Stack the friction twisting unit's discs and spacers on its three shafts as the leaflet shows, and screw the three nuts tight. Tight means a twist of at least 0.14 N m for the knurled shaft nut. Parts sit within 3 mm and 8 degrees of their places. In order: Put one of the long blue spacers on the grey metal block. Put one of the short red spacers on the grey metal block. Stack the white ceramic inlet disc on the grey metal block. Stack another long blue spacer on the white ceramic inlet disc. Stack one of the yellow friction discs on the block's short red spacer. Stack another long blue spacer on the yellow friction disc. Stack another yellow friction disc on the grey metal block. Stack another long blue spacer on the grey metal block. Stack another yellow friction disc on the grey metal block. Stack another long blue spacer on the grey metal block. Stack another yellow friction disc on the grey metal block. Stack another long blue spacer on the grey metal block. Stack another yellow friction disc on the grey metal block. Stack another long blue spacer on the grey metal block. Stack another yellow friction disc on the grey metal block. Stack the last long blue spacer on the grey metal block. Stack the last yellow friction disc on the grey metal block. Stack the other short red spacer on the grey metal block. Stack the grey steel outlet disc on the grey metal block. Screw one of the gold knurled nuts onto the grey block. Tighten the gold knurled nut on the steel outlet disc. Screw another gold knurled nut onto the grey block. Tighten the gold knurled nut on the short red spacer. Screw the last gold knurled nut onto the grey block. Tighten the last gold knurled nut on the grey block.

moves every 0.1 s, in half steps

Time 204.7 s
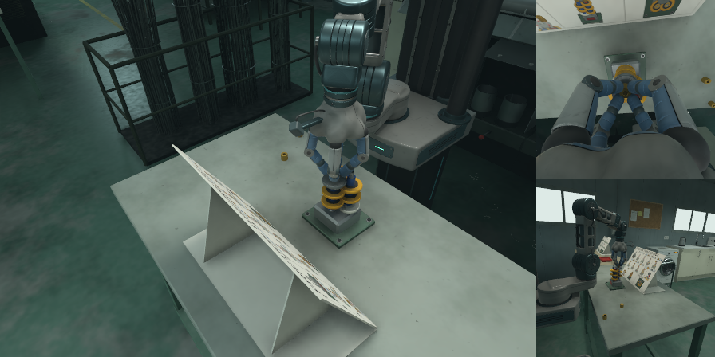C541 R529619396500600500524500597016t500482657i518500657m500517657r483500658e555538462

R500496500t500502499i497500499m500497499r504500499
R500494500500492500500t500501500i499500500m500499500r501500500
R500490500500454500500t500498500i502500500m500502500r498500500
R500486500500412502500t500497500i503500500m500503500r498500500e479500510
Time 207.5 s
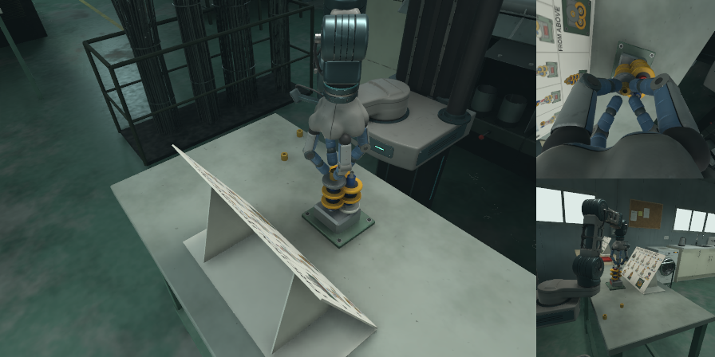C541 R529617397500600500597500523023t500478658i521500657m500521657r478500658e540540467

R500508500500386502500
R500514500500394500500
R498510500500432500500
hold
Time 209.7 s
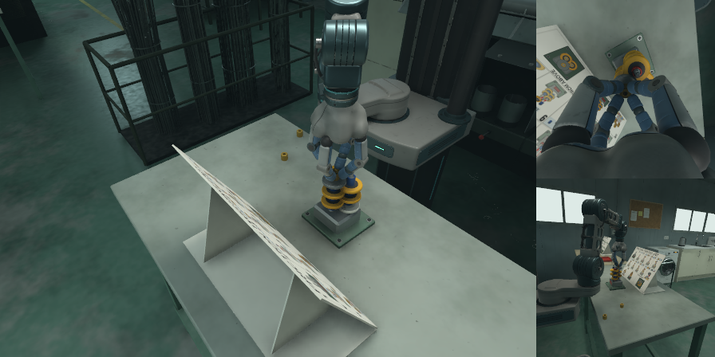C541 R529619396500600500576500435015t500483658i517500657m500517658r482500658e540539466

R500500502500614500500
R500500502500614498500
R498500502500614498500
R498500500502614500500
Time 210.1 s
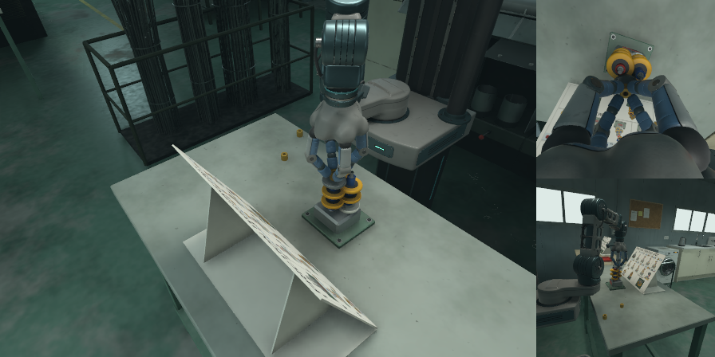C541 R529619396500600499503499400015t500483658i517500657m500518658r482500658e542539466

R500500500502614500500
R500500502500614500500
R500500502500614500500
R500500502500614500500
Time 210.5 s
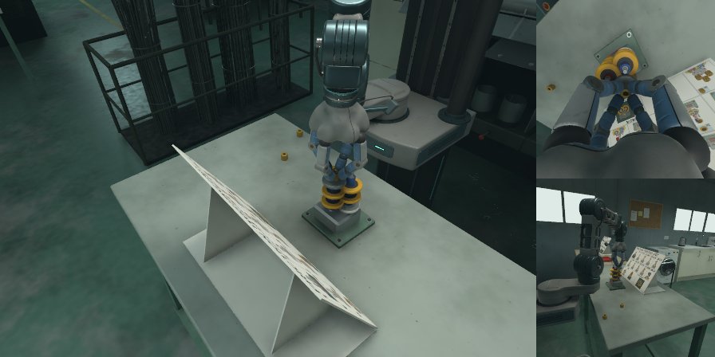C541 R529619396500600500429500430015t500483658i518500657m500518658r482500658e544539465

R500500502500614500500
R500500502500614500500
R500500502500614500500e506500499
R500500502500614500500
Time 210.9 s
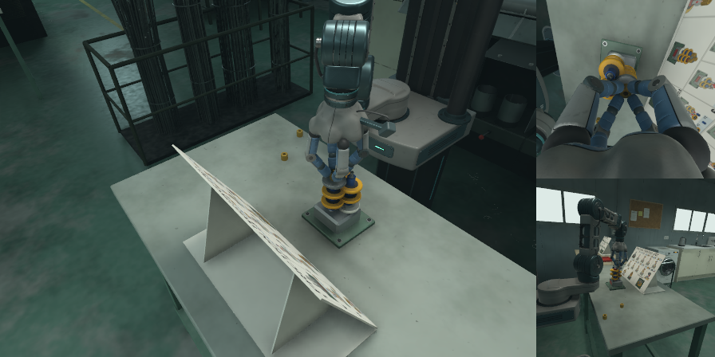C541 R529620396500600500400500495015t500483658i518500657m500518658r483500658e546538464

R500500502500614500500
R500500502500614500500
R500500502500614500500
R500500502500614500500
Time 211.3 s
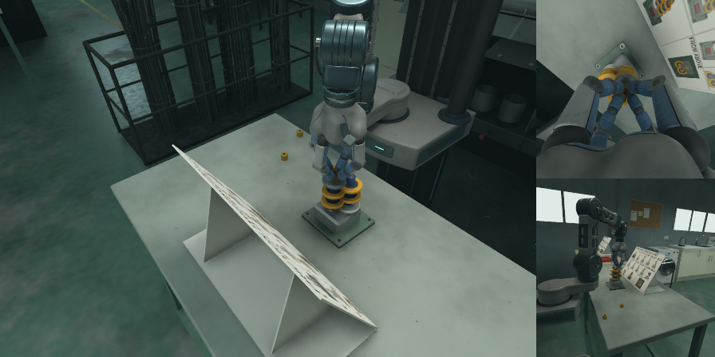C541 R529620396500600500436500577015t500483658i518500657m500517658r483500658e549538464

R500500502500614500500
R500500502500614500500
R500500502500606500500
R500500502500568500500
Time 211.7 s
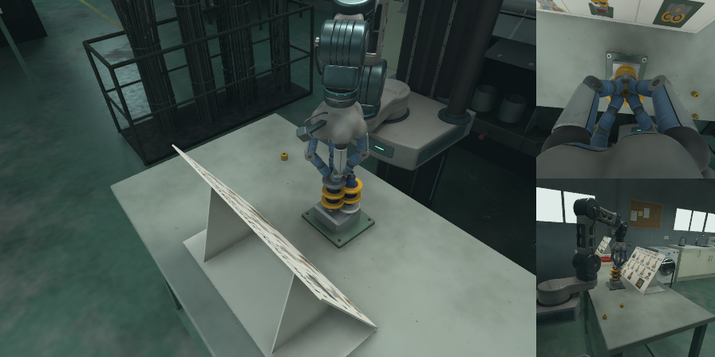C541 R529620396500600500512500599015t500483658i518500657m500517658r483500658e553538462

R500500502500526500500
hold
hold
R500498502t500503499i496500498m500495498r505500498
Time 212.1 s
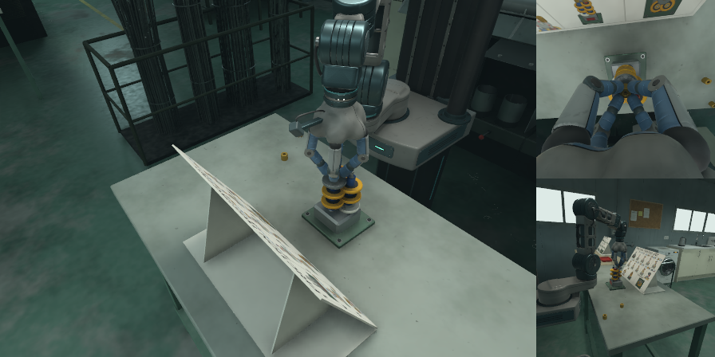C541 R529620396500600500524500597015t500483658i518500657m500517658r483500658e554538462

R500494502502492500500t500501499i499500499m500498499r502500499
R500490502500452500500t500499500i501500500m500501500r499500500
R500486500500410500500t500497500i503500500m500503500r497500500
R500490500500390500500t500497500i504500500m500504500r496500500
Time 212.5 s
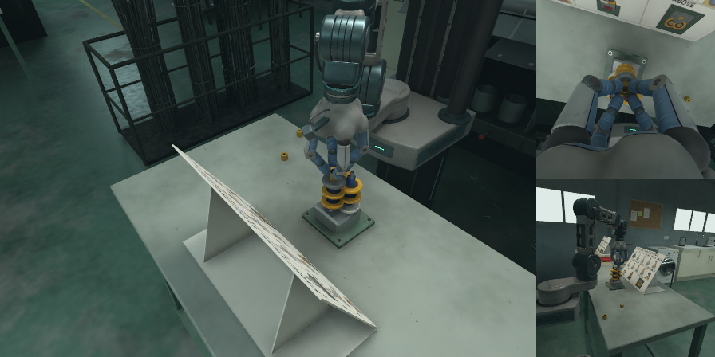C541 R529618397500600500481500598020t500480658i519500657m500519658r481500658e553538463

R500496500500386500500i502500500r497500500
R500500500500386500500i501500500
R498500500500386500500
R500500500500386500500t500500499
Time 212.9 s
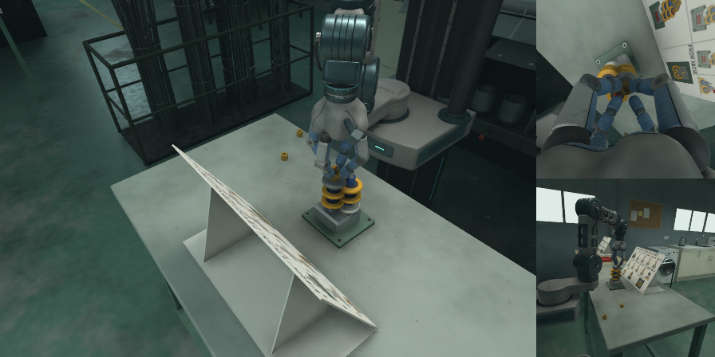C541 R529617397500600500421500561024t500478658i521500657m500521658r479500658e549538464

R500500500500386500500
R500500500500386500500
R500500500500386500500
R500500500500384500500
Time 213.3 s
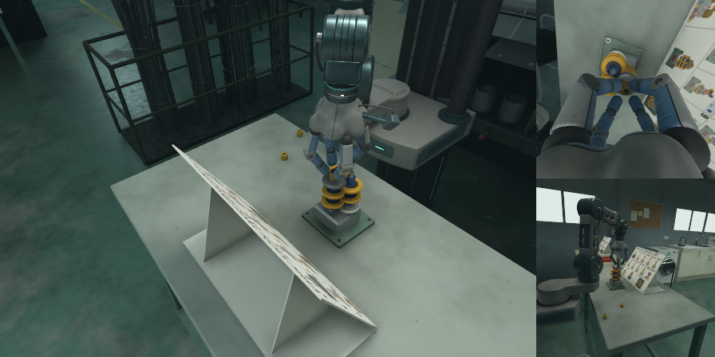C541 R529618397500600500404500473024t500478657i521500657m500521658r479500658e546538465

R500500500500386498500
R500500500500386498500
R498500500500386500500
R500500500500386500500
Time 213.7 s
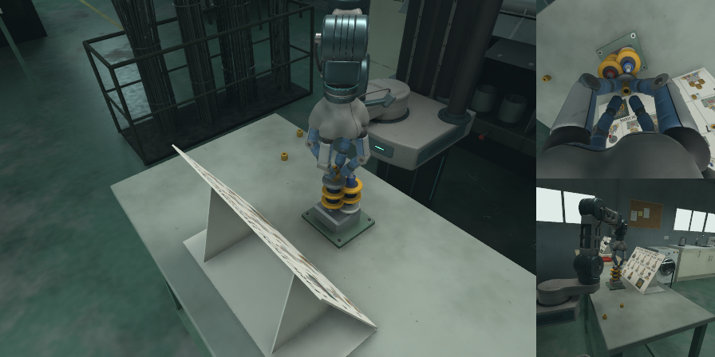C541 R529618397500600500455500411024t500478657i521500657m500521658r478500658e544539466

R500500500500386500500
R500500500500386500500
R500498500500386500500
R500498500500386500500
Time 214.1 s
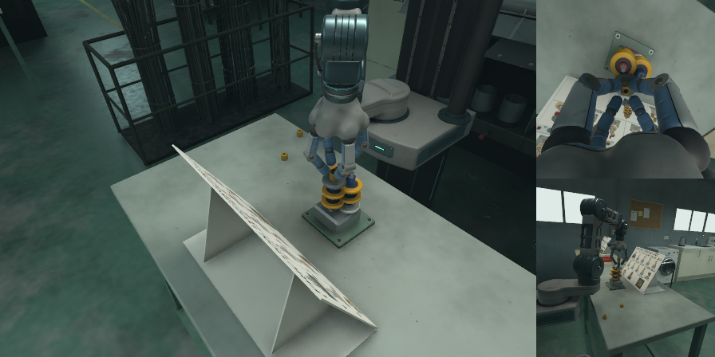C541 R529617396500600500536500407024t500478657i521500657m500521658r478500658e542539466

R500500500500386500500
R500500500498386500500
R500500500498386500500
R500500500500386500500
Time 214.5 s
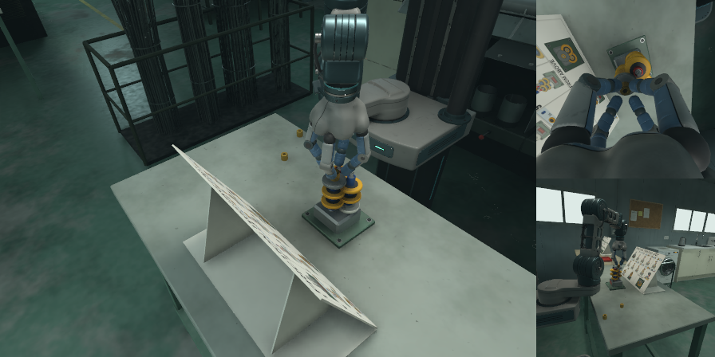C541 R529617397500600500593500463024t500478657i521500657m500521658r478500658e541539467

R500502500500386502500
R500512500500386500500
R500522502500394500500
R500518500500432500500
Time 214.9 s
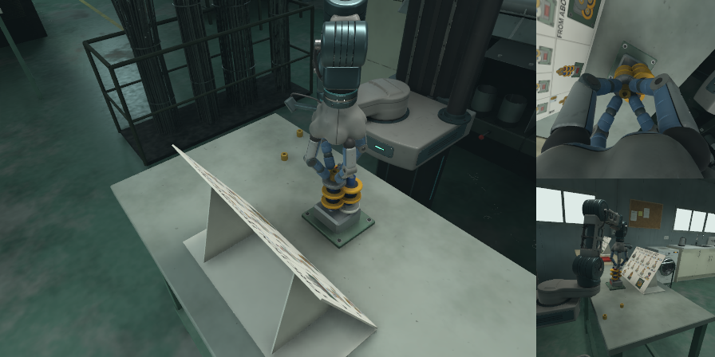C541 R529620397500600501595499532024t500478657i521500657m500521658r478500658e539540466

R500506500498474500500
R500500500498496500500
hold
hold
Rt500504500i496500500m500495500r506500500
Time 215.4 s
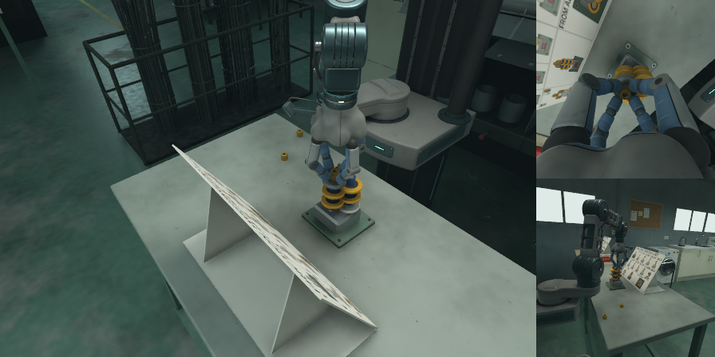C541 R529621396500600500590500543024t500478657i521500657m500521658r478500658e539540466

hold
Rt500504500i496500500m500495500r506500500
Rt500499500i495500500r501500499
Rt500504498i494500497m500493496r508500496
Rt500512494i483500491m500482490r520500489
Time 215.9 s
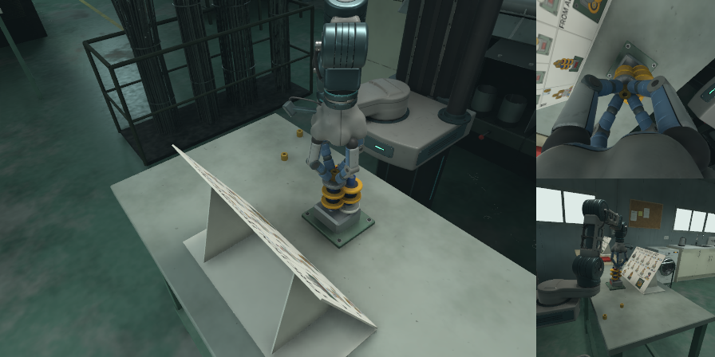C541 R529621396500600500590500543017t500481657i517500658m500517658r482500658e539540466

Rt500514493i480500488m500479488r524500487
hold
R498498500500524500500
R498498500500568500500
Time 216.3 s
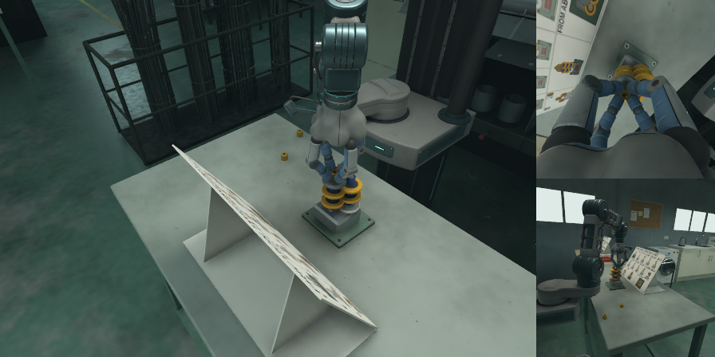C541 R529621396500600500595500532014t500483657i516500657m500516657r483500658e539540466

R500498500500602500500t500513493i480500488m500479487r523500486
R500498500500614500500t500515492i477500486m500476485r526500484e500500500
R498498500500616500500t500517491i475500484m500474483r529500482
R498498502500614500500t500518490i473500482m500473482r530500481
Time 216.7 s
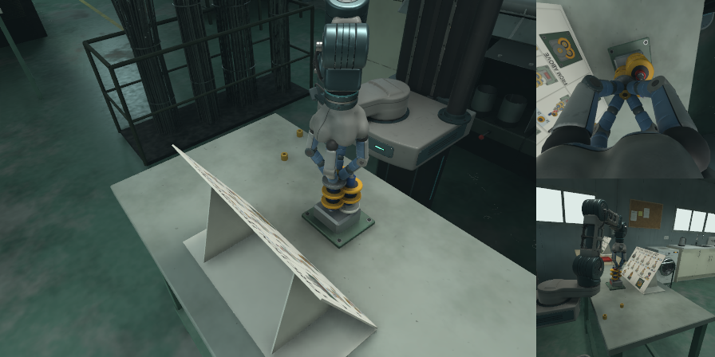C541 R529621396500600500588500453014t500483656i516500657m500516657r483500658e540540466

R498498502502614500500
R498498502502616498500
R498498502500616498500
R498498502500614500500
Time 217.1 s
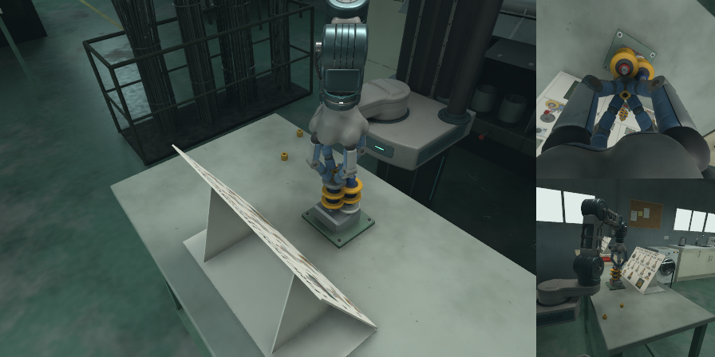C541 R529621396500600500525500403013t500483656i516500657m500516657r483500657e541539466

R498496502500614500500
R498496502500614500500
R498496502500614500500
R500496504500616498500
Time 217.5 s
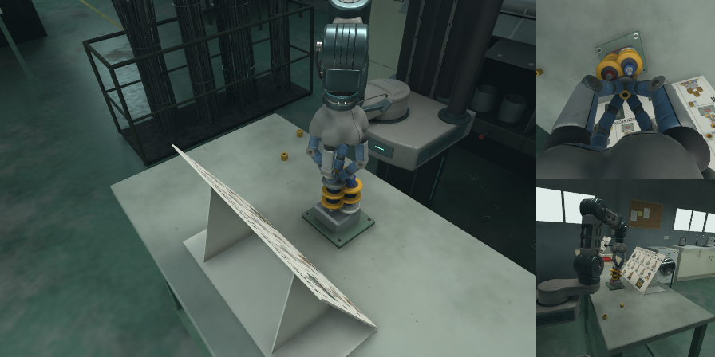C541 R529621396500600500455500411013t500483656i516500657m500516657r483500657e543539465

R500496504500616498500
R500496504500614500500e506500499
R500496504500614500500
R500496504500614498500
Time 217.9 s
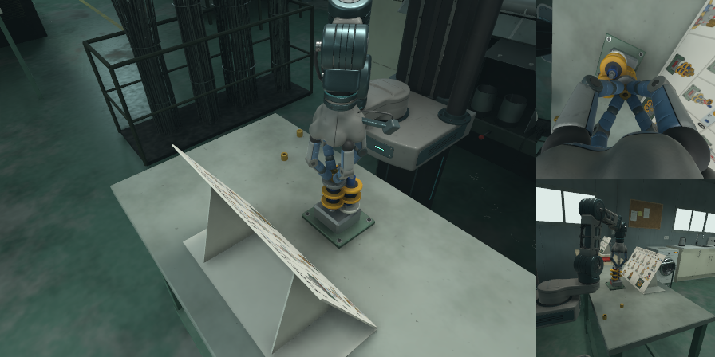C541 R529621396500600500401500484013t500483656i516500657m500516657r484500657e545539465

R500496502500614498500
R500496502500616500500
R500496502500616500500
R500498502500616500500
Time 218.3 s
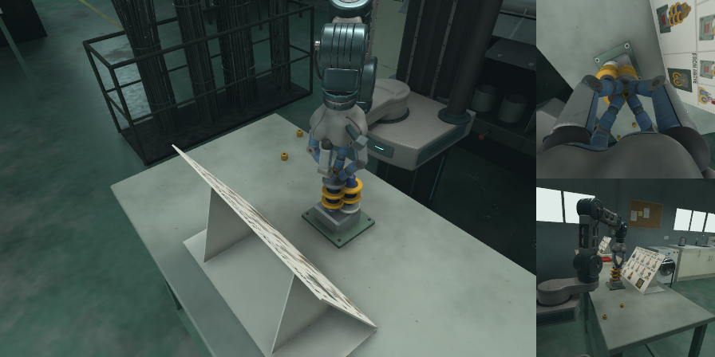C541 R529621397500600500421500561013t500483656i517500657m500515657r485500657e548538464

R500498500500616500500m499474483r527499482
R500498498500618500500
R500498498500618500500i471499481r527499483e513500494
R500498500500616500500
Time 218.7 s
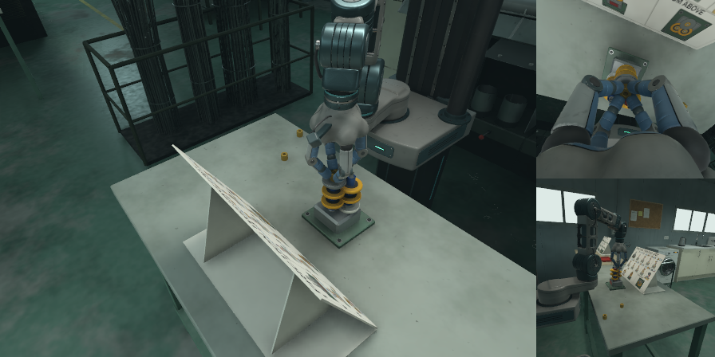C541 R529621397500600500492500600013t500483656i517500657m500515656r485500657e551538463

R498498500500592500500
R498498500500550500500
hold
hold
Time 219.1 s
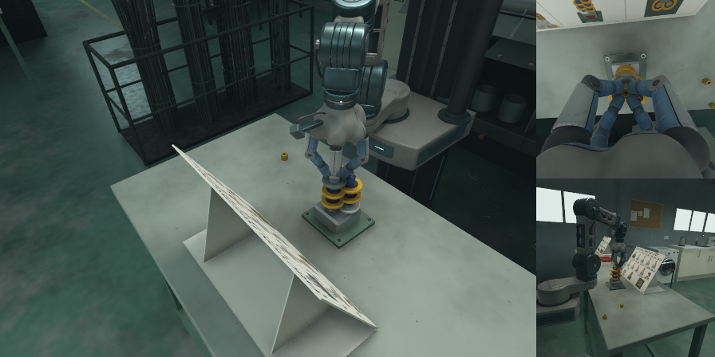C541 R529621396501600500523500597013t500483656i517500657m500515656r485500657e553538462

hold
Rt500509496i484499492m500486493r514499493
R498496500t500499500i499500500m500499500r499500500
R498494500t500498500i502500500m500502500r498500500
R498492500t500496500i504500500m500504500r496500500
R500488500t500491499i510500499m500511499r489500499
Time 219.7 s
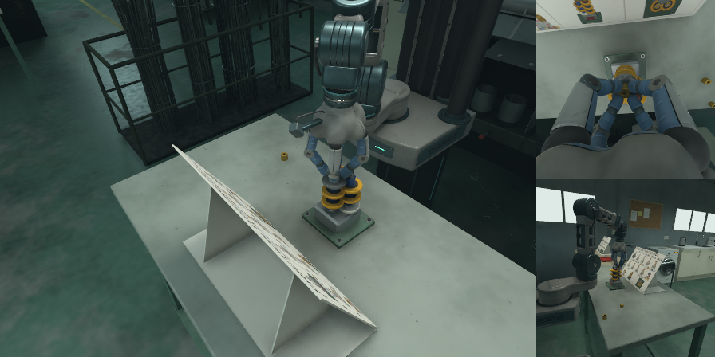C541 R529620397500600500523500597018t500480657i519500657m500518657r481500658e553538463

R500482502t500491500i509500500m500511500r488500499
R498472518500496500500t500495500m500508500r492500499
R494466539500488500500t500499501r497500500
R491478561500468500500
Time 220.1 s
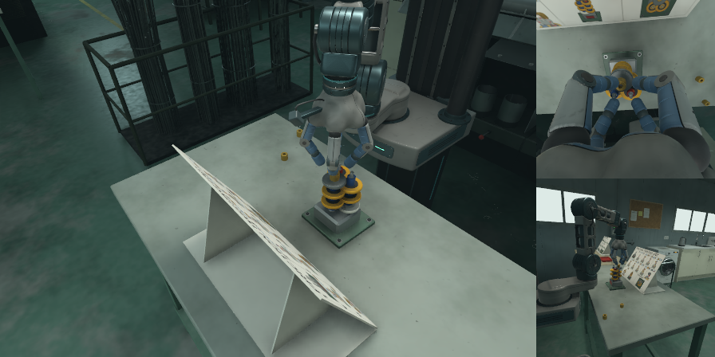C541 R528614400500600499520501598037t500472657i528500657m500528657r471500657e554538467

R490496576502448500500
R491510580502436500500r501500500
R489514580502432500500
R489518580500434500500
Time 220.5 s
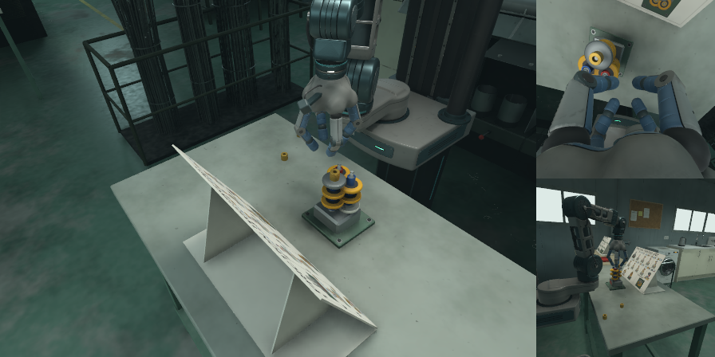C541 R526615416500600500477500597037t500472657i528500657m500528657r471500657e555540482

R489520580500434500500
R491522578502434500500
R491524578502434500500
R491526578502434500500
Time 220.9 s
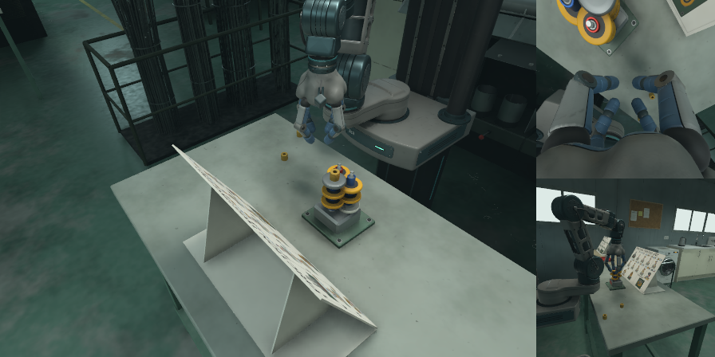C541 R524620433500600500435500576037t500472657i528500657m500528657r472500657e555543497

R489526578500434500500
R488526576500434500500
R490526576502434500500
R492526571502438500500e487504562
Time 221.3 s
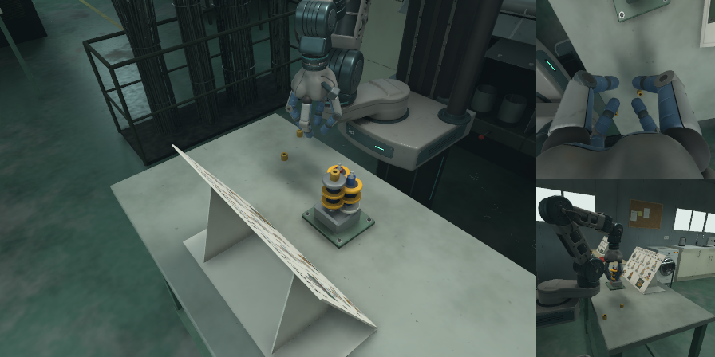C541 R522626449500600500407500537037t500472657i528500657m500528657r472500657e557547511

R491526565502442500500e467490566
R490528568500442500500e465480564
R490528570500438500500e479478559
R492530573500434500500e495480549
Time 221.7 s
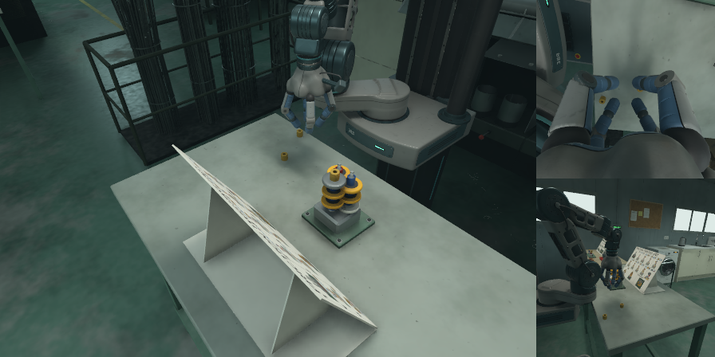C541 R520632463500600500400500494037t500472657i528500657m500528657r472500657e551544524

R492534573500434500500e508482539
R492536573500434500500e518484530
R490538572500434500500e522486520
R490542570500436500500
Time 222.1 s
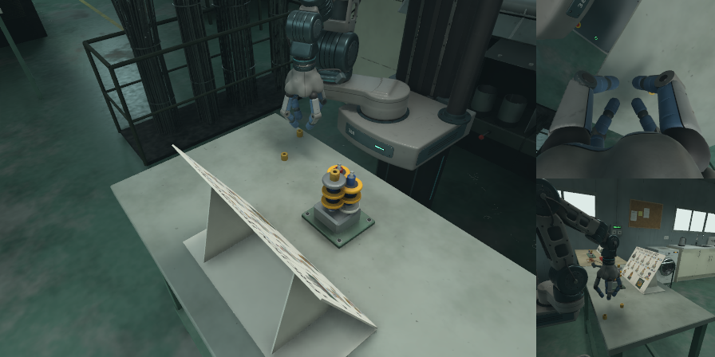C541 R518639479500600500415500448037t500472657i528500657m500528657r472500657e554540531

R492546567500442500500
R493550559500460500500
R495552545500482502500
R497538525
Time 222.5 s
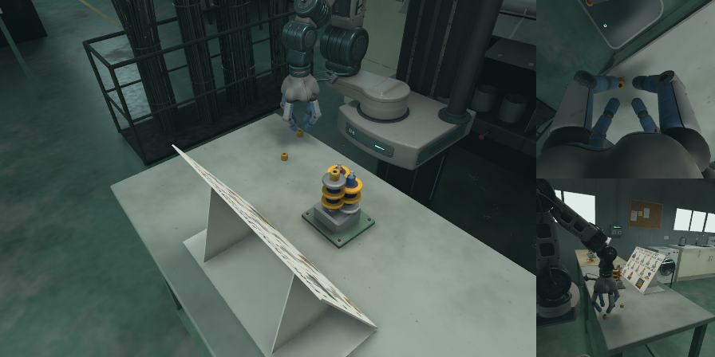C541 R517650491500600500434500425037t500472657i528500657m500528657r472500657e555538529

R499516510
R500502502500500500500
R500500500
hold
R500502500t500507500i493500500m500494500r506500500
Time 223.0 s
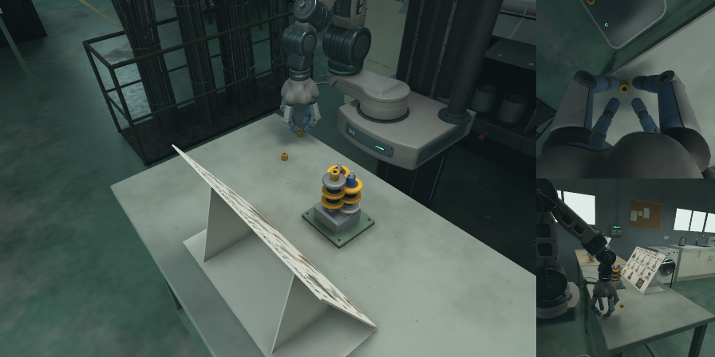C541 R517652492500600500434500425037t500472657i528500657m500528657r472500657e555538529

R498514502t500511500i489500500m500489500r511500500
R498524504t500505500i492500500m500492500r508500500
R498524502t500506497i491500496m500492497r508500497
R500516500t500503500i497500500m500497500r503500500
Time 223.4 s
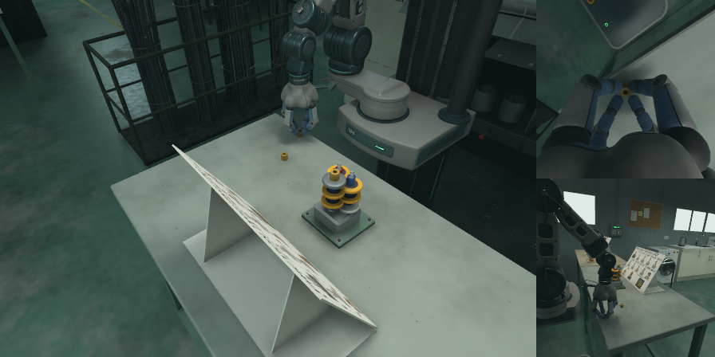C541 R516655492500600500434500425021t500480657i519500657m500520657r480500657e552538526

R500508500t500506498i491500497m500492497r508500497
Rt500511495i483500492m500484492r517500492
Rt500518489i473500483m500475484r526500483
Rt500516491i475500485m500477486r524500485
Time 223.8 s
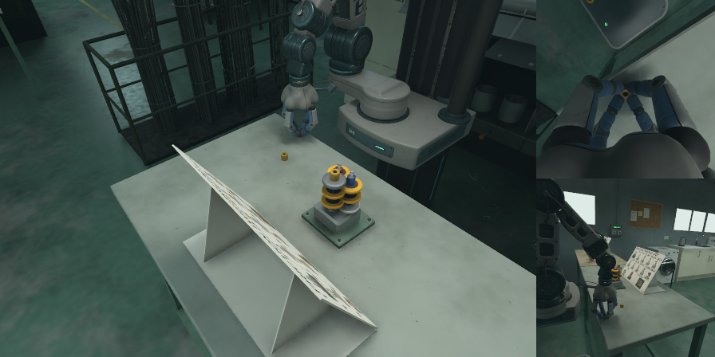C541 R516657492500600500434500425014t500484656i516500656m500517656r483500656e552538526

Rt500515492i477500485r523500486
Rt500515491i475500484m500477486r524500485
R500496500t500516491m500476485e508504501
R500492500e513504505
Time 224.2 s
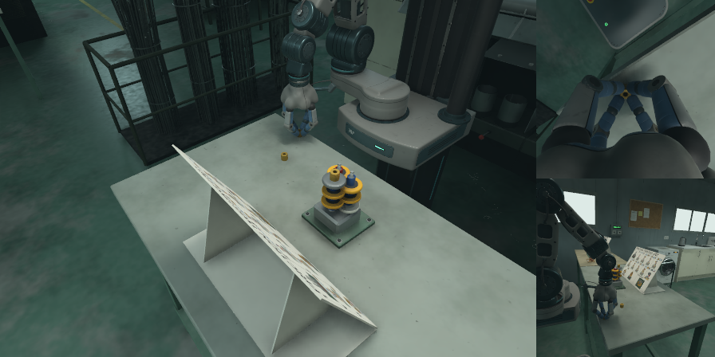C541 R516657492500600500434500425013t500484656i516500656m500516656r483500656e552538526

R500488500i474500483r525500484e513502507
R500480498e515500510
R501466490e520498514
R504454481500498500500e520498516
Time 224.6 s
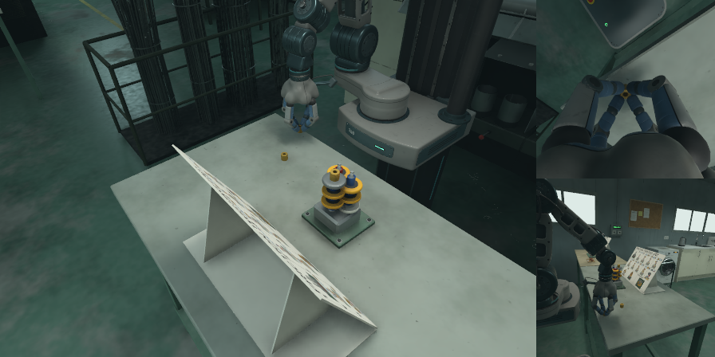C541 R517651491500600500434500425013t500484656i516500656m500516656r483500656e556538528

R506450463502484500500
R508450451500468500500
R510454447500452500500
R510460447500442500500
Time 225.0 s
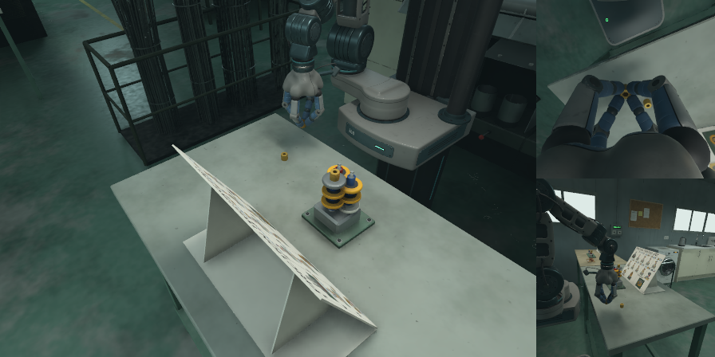C541 R518641482500600500456500410013t500484656i516500656m500516656r483500656e557538530

R508466445500438500500
R510468445500436498500
R510468445500436498500
R510470445500436500500
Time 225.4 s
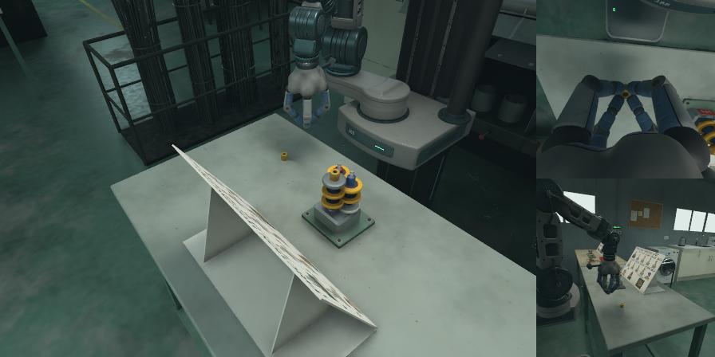C541 R520635471500600500495500400013t500484656i516500656m500516656r483500656e553538527

R510472445500436500500
R512472444500436500500
R510472443500438500500
R510474443500438500500
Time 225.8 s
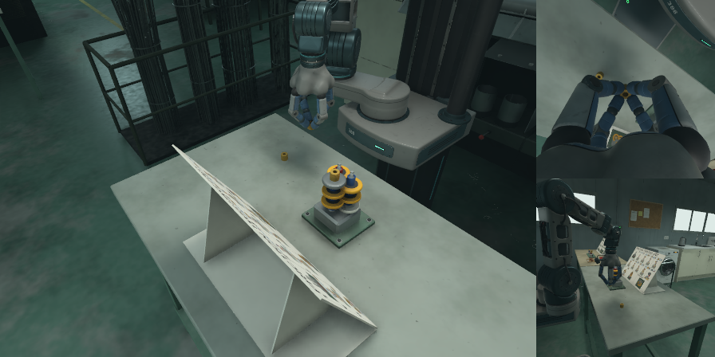C541 R522628458500600500546500411013t500484656i516500656m500516656r483500656e548538522

R510474443500436500500
R512474442500436500500
R511476440500436500500
R511476440500436500500
